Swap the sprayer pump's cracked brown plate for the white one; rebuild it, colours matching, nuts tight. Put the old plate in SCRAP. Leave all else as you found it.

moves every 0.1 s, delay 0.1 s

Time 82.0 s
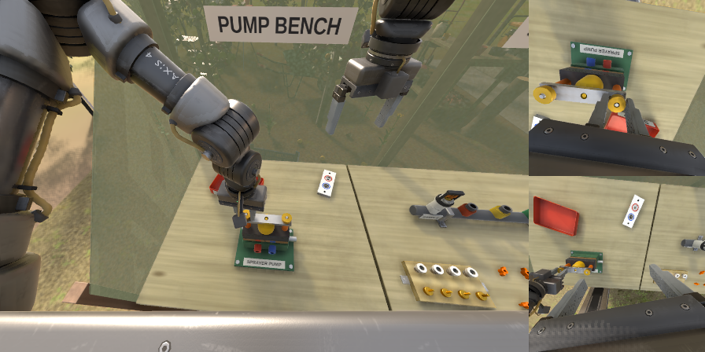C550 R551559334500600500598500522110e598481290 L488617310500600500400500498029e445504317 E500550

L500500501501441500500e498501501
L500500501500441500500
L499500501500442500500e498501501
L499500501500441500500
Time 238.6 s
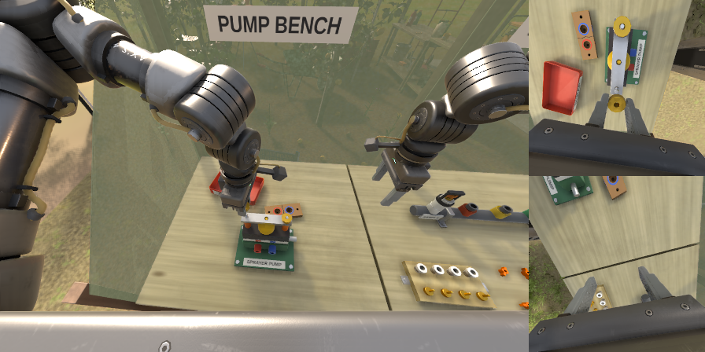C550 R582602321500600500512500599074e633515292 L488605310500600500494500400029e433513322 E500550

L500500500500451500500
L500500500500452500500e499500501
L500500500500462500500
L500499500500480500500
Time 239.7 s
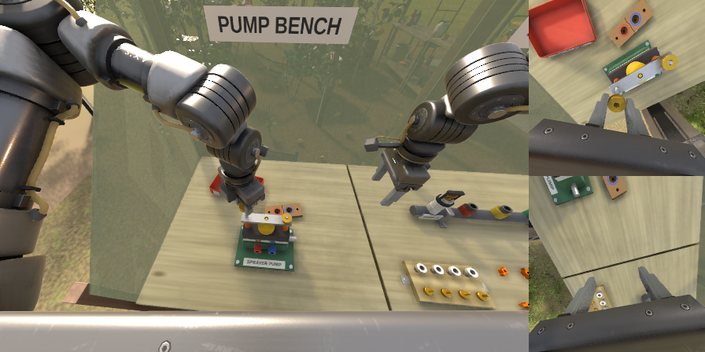C550 R582602321500600500512500599074e633515292 L488605310499600500566500425029e433514323 E500550

L501514500
L501517501
L501515501
L500512500
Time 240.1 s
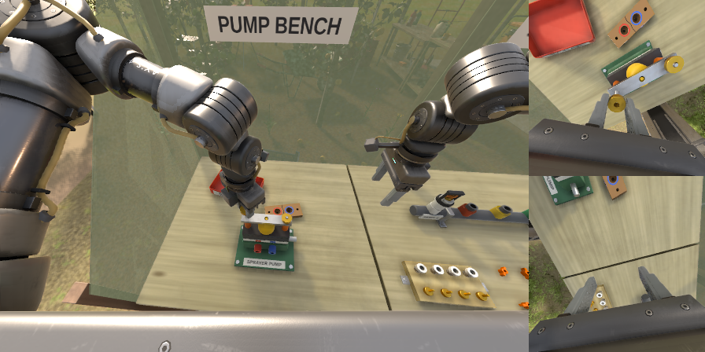C550 R582602321500600500512500599074e633515292 L488611310500600500567500426029e434519325 E500550

L500509499
L500507499
L500506499
hold
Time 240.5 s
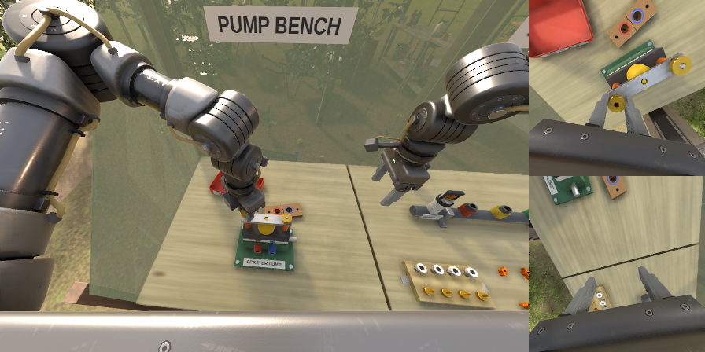C550 R582602321500600501512499599074e633515292 L489615310500600500567500426029e434522326 E500550

L500501500
hold
hold
L500502500
L500505500
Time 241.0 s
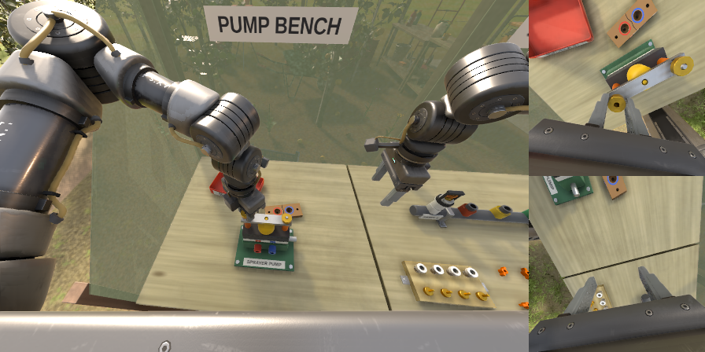C550 R582602321500600500512500599074e633515292 L489615310500600500567500426029e435523326 E500550

L500506500
L500505500500504500500
L500503500500523500500e501499500
L500502500500544500500
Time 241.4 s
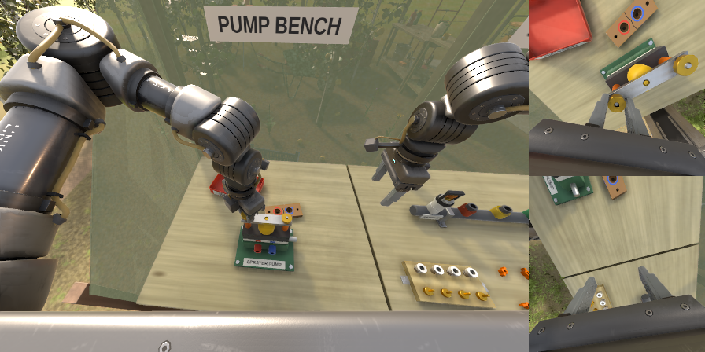C550 R582602321500600501512499599074e633515292 L489617310500600500558500418029e435524327 E500550

L500502500500556500500
L500502500500558500500
L500502500500558500500e501497499
L500502500500559500500
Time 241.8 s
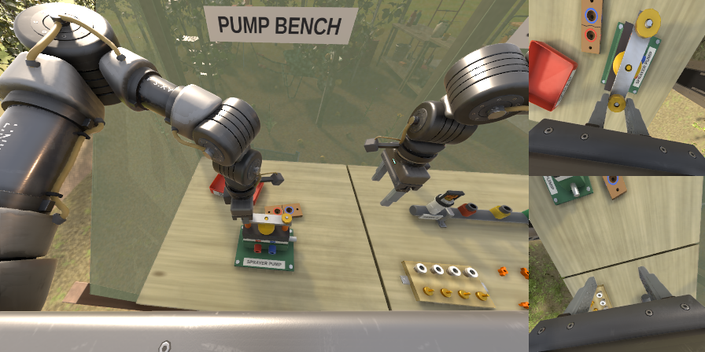C550 R582602321500600500512500599074e633515292 L489617310500600500481500402029e435523326 E500550

L500502500500558500500
L500502500500559500500
L500502500500558500500e500497500
L500502500500558500500
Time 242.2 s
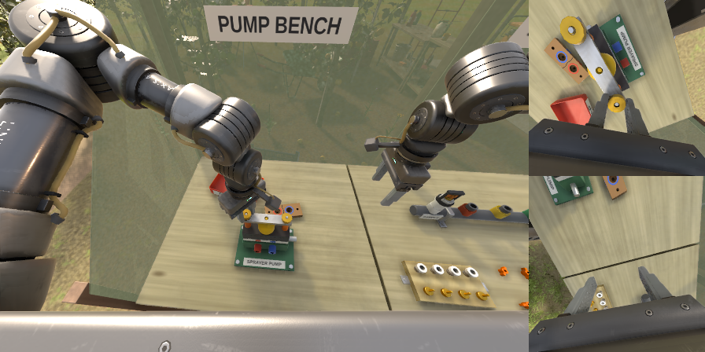C550 R582602321500600501512499599074e633515292 L488617310500600500415500447029e436521326 E500550

L500501500500559500500
L500501500500559500500e501497499
L500501500500558500500
L500501500500559500500
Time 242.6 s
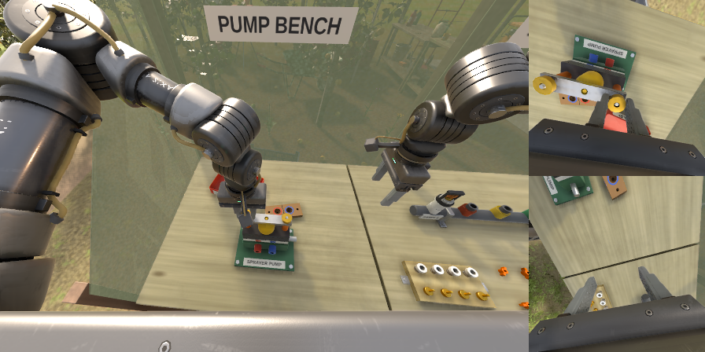C550 R582602321500600500512500599074e633515292 L488617310500600500403500526029e436520325 E500550

L500501500500558500500e501498499
L500501500500558500500
L500501500500558500500
L500501500500559500500e502497499
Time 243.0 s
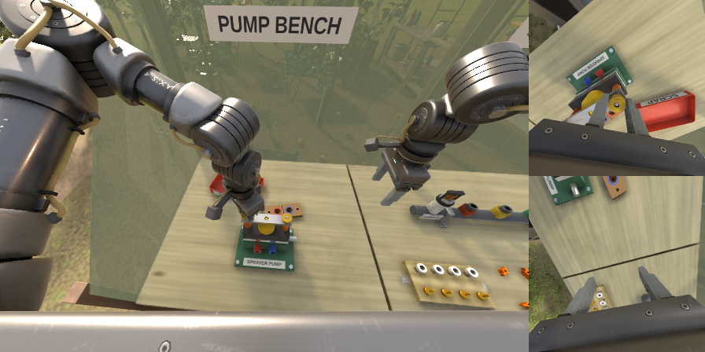C550 R582602321500600500512500599074e633515292 L488617310500600500453500588029e436519325 E500550

L500501500500558500500
L500501501500558500500
L500501500500557500500
L500501500500558500500e501498499
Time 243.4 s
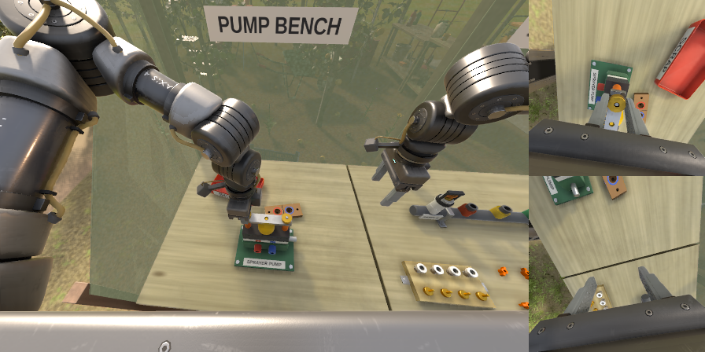C550 R582602321500600501512499599074e633515292 L488617310500600500532500595029e436519325 E500550

L500501500500559500500
L501501500500558500500
L501501500500557500500e502497499
L501501500500558500500
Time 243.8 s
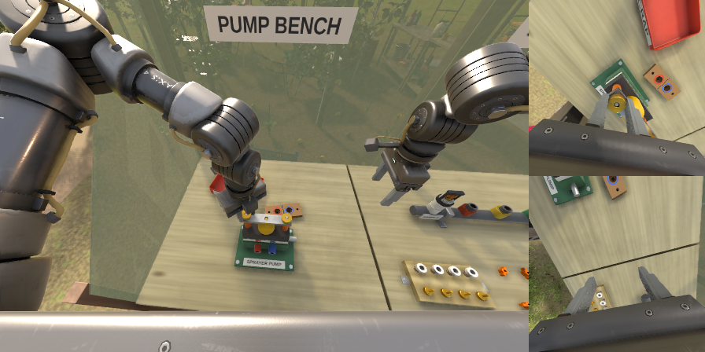C550 R582602321500600500512500599074e633515292 L488617310500600500591500541029e437517324 E500550

L501501500500558500500
L500501500500555500500
L500501500500535500500e502497499
L500501500500514500500
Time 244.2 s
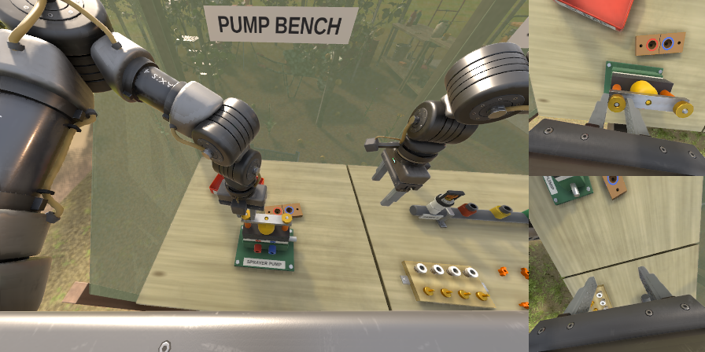C550 R582602321500600500512500599074e633515292 L488617310500600500597500475029e437517324 E500550

hold
hold
L500501500500500500510
hold
hold
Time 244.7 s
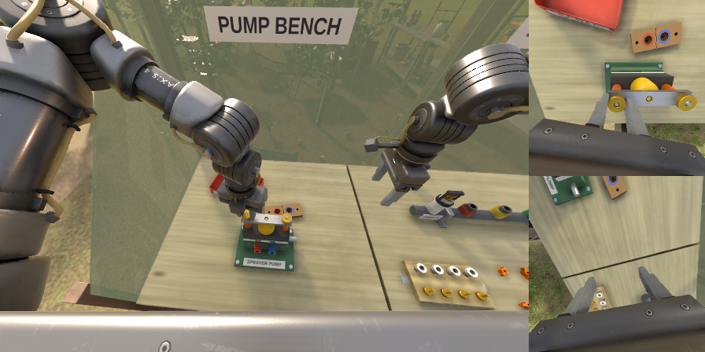C550 R582602321500600500512500599074e633515292 L488617310500600500595500469034e437516324 E500550

L500500500
L500499500500496500500
L500499499500476500500
L500500499500455500500
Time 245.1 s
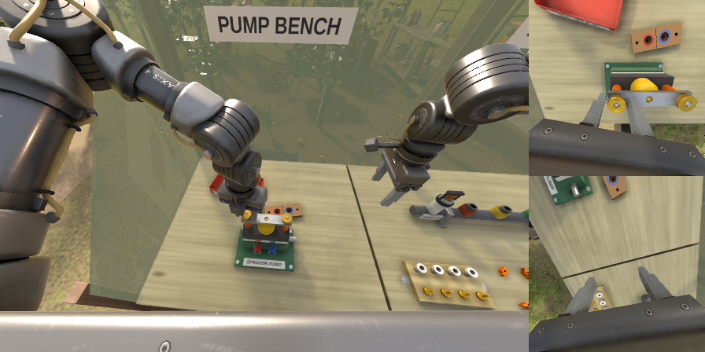C550 R582602321500600500512500599074e633515292 L488617310500600500596500474039e437516324 E500550

L500500499500443500500
L499500500500441500500e499501500
L499500501500442500500
L500500500500441500500
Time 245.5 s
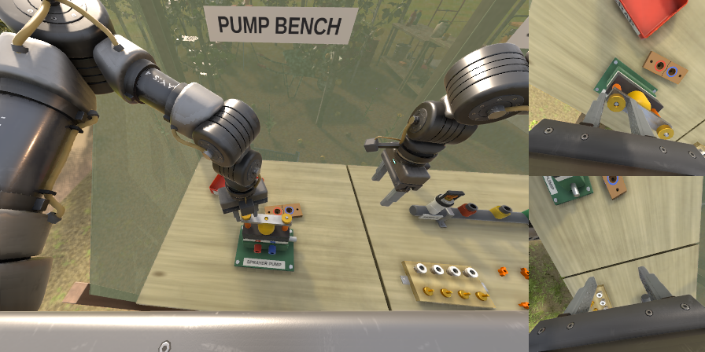C550 R582602321500600500512500599074e633515292 L488617310500600500587500550039e437517324 E500550

L500500500500442500500
L500500500500441500500e500501500
L500500500500440500500
L500500499500441500500
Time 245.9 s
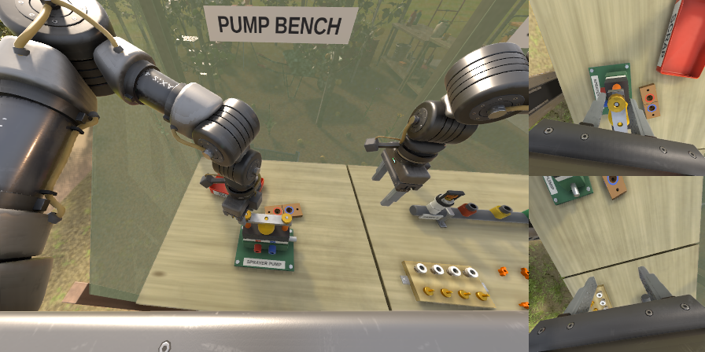C550 R582602321500600500512500599074e633515292 L488617310500600500521500598039e437518325 E500550

L500499499500442500500
L499500500500442501500
L499500500500440500500e500500500
L500500500500440500500
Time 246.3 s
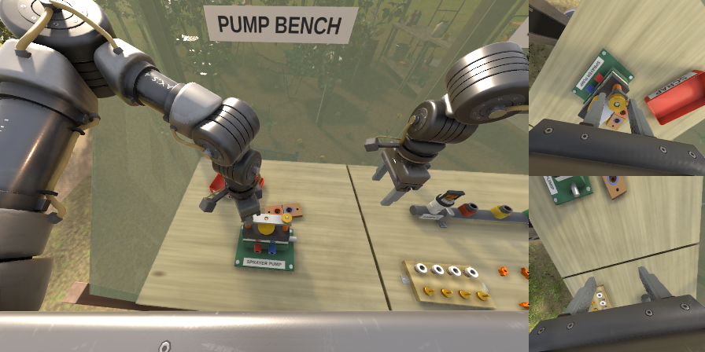C550 R582602321500600501512499599074e633515292 L488617310500600500442500582039e436520325 E500550

L500499500500441500500
L500500500500442500500
L500500500500441500500
L500500500500440500500e501501500
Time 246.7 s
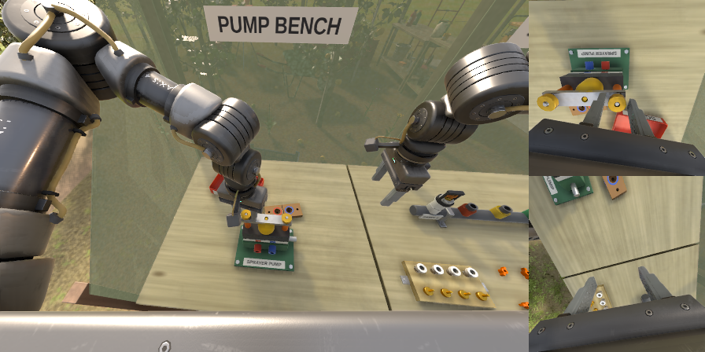C550 R582602321500600500512500599074e633515292 L488617310500600500401500511039e435521326 E500550

L500500500500442500500
L500500499500441501500
L500500499500441500500
L500500500500441500500e500501500
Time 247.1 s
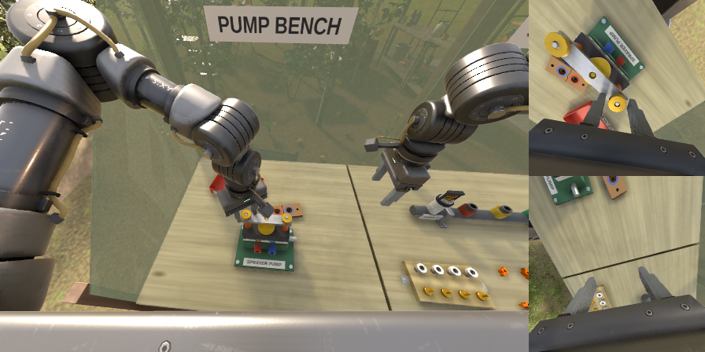C550 R582602321500600501512499599074e633515292 L488617310500600500425500434039e435522326 E500550

L500500500500440500500
L500499500500441500500
L500499500500441500500
L500500500500445500500e499502501
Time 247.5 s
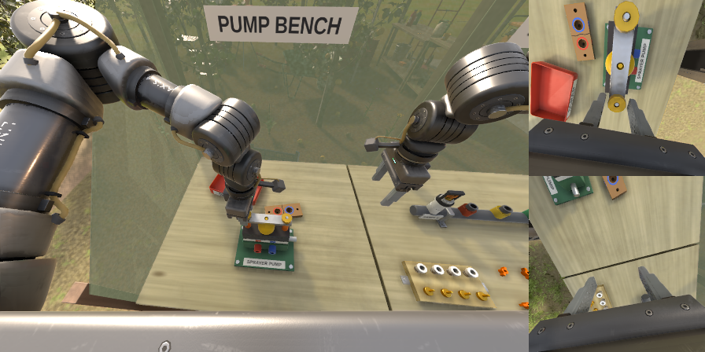C550 R582602321500600500512500599074e633515292 L488617310500600500500500400039e435523326 E500550

L500500500500465500500
L500500500500486500500
hold
hold
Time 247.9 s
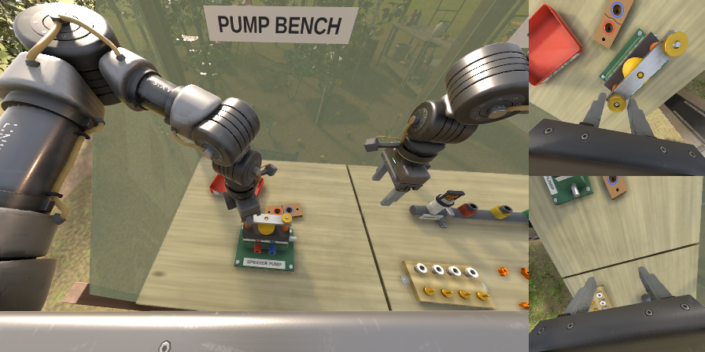C550 R582602321500600500512500599074e633515292 L488617310500600500541500409039e435523326 E500550

L499500500500501500461
hold
L500500500500500500500
hold
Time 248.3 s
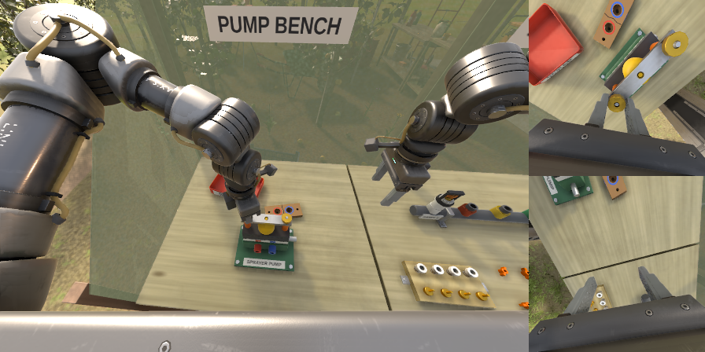C550 R582602321500600500512500599074e633515292 L488617310500600500540500408029e435523326 E500550

L500500500500504500500
L500500500500523500500
L500500500500544500500
L500500500500557500500e501496499
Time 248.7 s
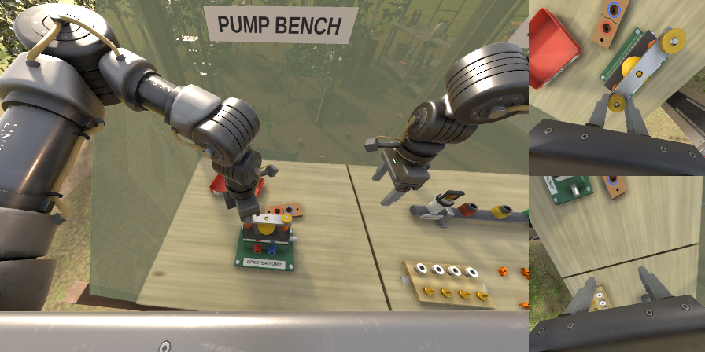C550 R582602321500600500512500599074e633515292 L488617310500600500520500402029e435523326 E500550

L500500500500558500500
L500500500500559500500
L500500500500559500500e502496498
L500500500500559500500
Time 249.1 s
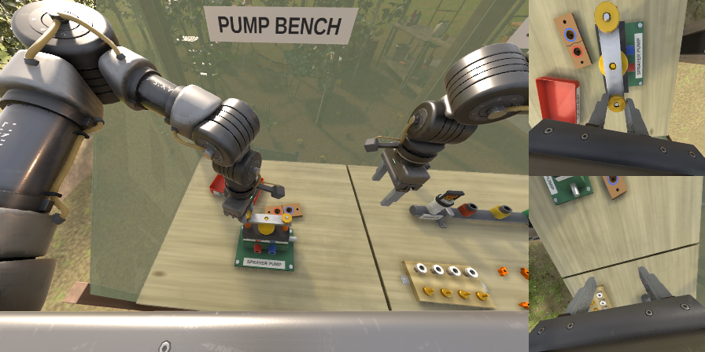C550 R582602321500600501512499599074e633515292 L488617310500600500450500413029e435523326 E500550

L500500500500559500500
L500500501500559500500
L500500501500560500500e501496499
L500500501500559500500
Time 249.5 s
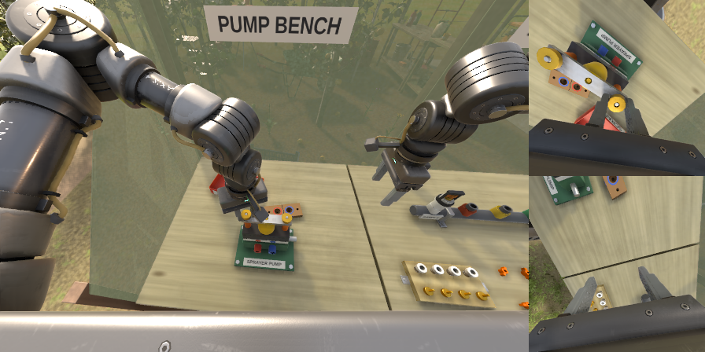C550 R582602321500600501512499599074e633515292 L488617310500600500401500489029e436521326 E500550

L500500501500559500500
L500500501500559500500
L500500501500558500500e502495498
L500500501500558500500
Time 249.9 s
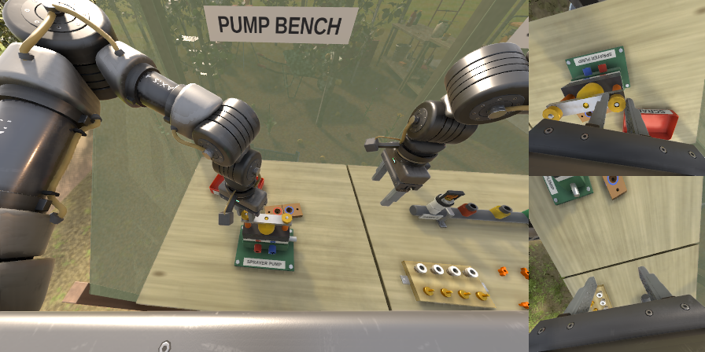C550 R582602321500600501512499599074e633515292 L488617310500600500419500559029e436520326 E500550

L501500501500559500500
L501500500500560500500
L501500500500558500500e502496499
L501500500500559500500
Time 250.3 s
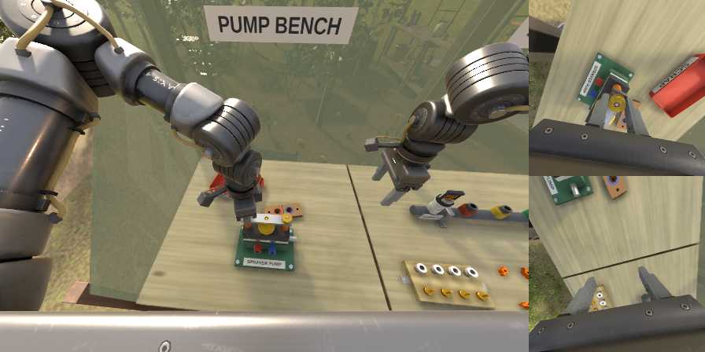C550 R582602321500600500512500599074e633515292 L488617310500600500500500600029e437519325 E500550

L501500500500559500500
L501500500500559500500e500497499
L501500500500559499500
L501500500500559500500
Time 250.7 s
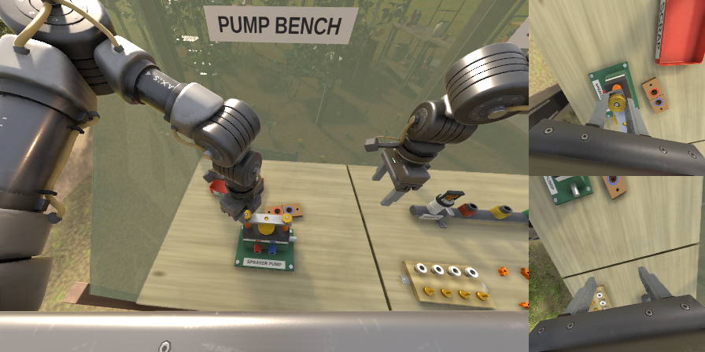C550 R582602321500600500512500599074e633515292 L488617310500600500574500567029e437517324 E500550

L501500500500559500500e501496499
L500500500500559500500
L500500500500555500500
L500500500500536500500
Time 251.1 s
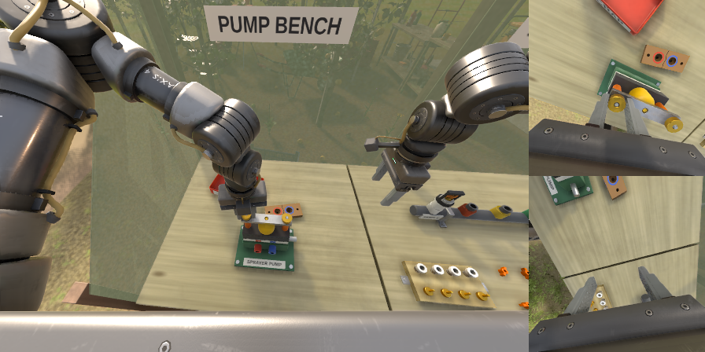C550 R582602321500600501512499599074e633515292 L488617310500600500600500491029e437517324 E500550

L500500500500514500500
hold
hold
L500500500500500500510
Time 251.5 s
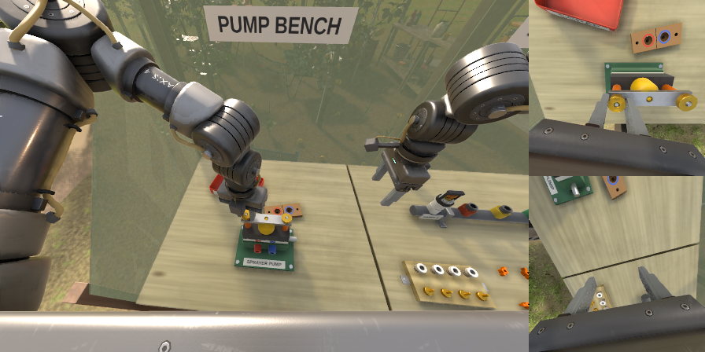C550 R582602321500600500512500599074e633515292 L488617310500600500595500469029e437517324 E500550

hold
hold
hold
L500500499500496500500
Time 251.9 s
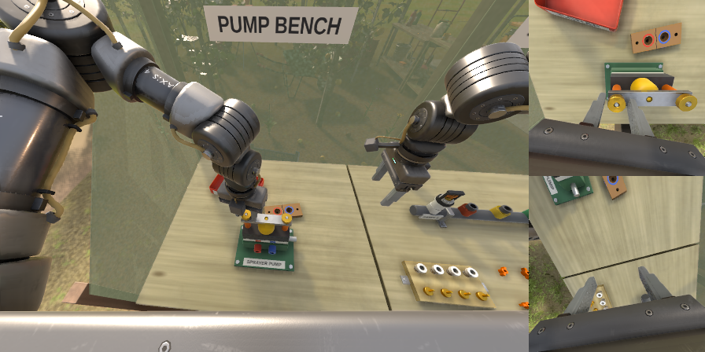C550 R582602321500600500512500599074e633515292 L488617310500600500595500469039e437517324 E500550

L500500499500477500500e500499500
L500500500500456500500
L500500500500444500500
L500500500500441500500e499502501
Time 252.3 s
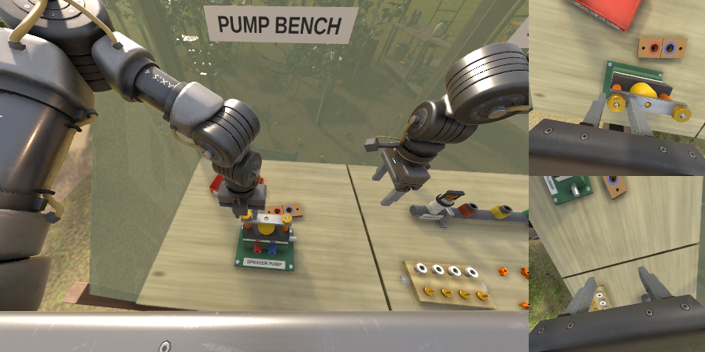C550 R582602321500600500512500599074e633515292 L488617310500600500599500510039e437517324 E500550

L499500500500441500500
L499499500500440500500
L500500500500441500500e499501501
L500500500500442500500
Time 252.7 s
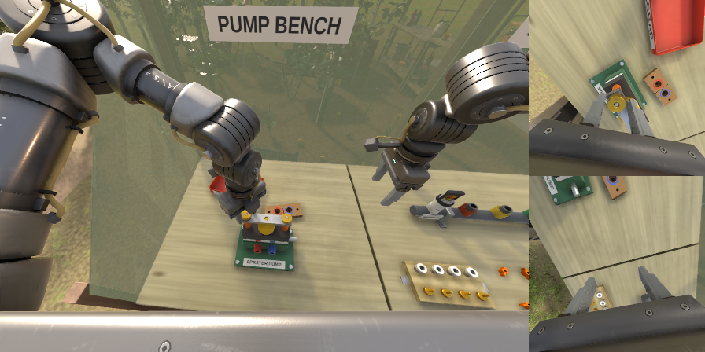C550 R582602321500600500512500599074e633515292 L488617310500600500567500574039e437518325 E500550

L500500500500441500500
R500500500 L500500499500441500500
L500500500500441500500e500501500
L500500500500441500500
